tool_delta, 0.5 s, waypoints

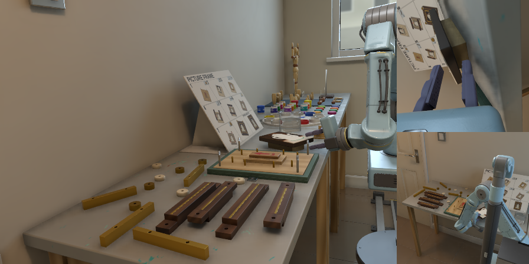R 344 281 1020, -69 30 66, 22 95 -21, 31. Base. Camera 304, -1 20 98, 100 7 0

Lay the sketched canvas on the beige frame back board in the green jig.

R500494522500500500500
